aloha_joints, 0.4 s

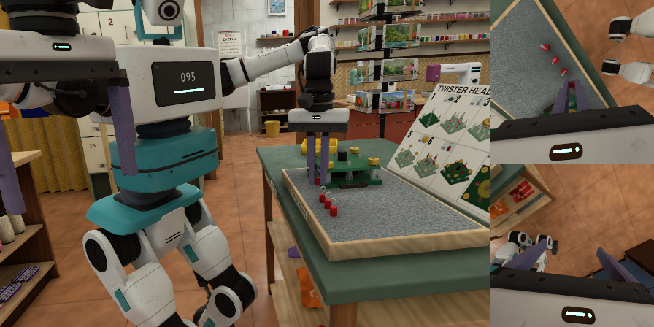R joints -3 109 24 117 -64 99 -147, 330 -386 218, 0 0 -100, 0 -100 0, 128. L joints 110 30 -110 105 -76 77 -8, 431 114 79, 0 0 -100, -98 -21 0, 14. Torso joints 272. Base. Camera 707 -564 333, -56 78 -28, 82 57 -6
[1.914, 0.530, -1.922, 1.831, -1.321, 1.339, -0.138, 0.11, -0.049, 1.897, 0.412, 2.036, -1.114, 1.726, -2.562, 1.00, 0.272, 0.000, 0.000, 0.000]

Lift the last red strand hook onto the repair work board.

[1.879, 0.526, -1.942, 1.833, -1.359, 1.308, -0.129, 0.00, -0.049, 1.897, 0.412, 2.036, -1.114, 1.726, -2.562, 1.00, 0.272, 0.000, 0.000, 0.000]
